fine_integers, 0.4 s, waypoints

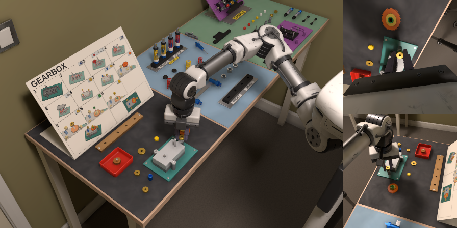R 583 282 62, 0 0 -100, -75 -66 0, 17. Camera -7 815 952, 55 -45 -70, -64 -77 0
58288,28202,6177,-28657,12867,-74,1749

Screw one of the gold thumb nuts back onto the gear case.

58220,28264,6085,-29116,11775,26,3249
